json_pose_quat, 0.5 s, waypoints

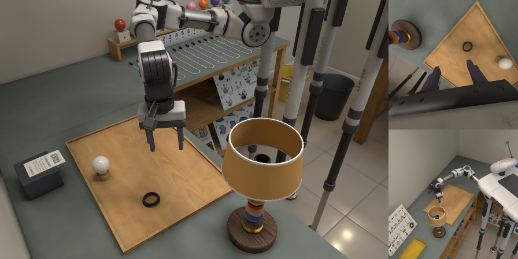R 580 412 248, -3 1 -100, 100 -10 -3, 63. Base. Camera 580 1016 762, -10 -78 -61, -99 14 -3
{"arm": {"position": [0.580, 0.412, 0.248], "rotation": [0.012, -0.740, -0.672, 0.008], "gripper": 0.063}, "base": [0.000, 0.000, 0.000]}

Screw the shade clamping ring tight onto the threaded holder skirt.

{"arm": {"position": [0.646, 0.390, 0.059], "rotation": [0.003, -0.784, -0.621, -0.003]}}
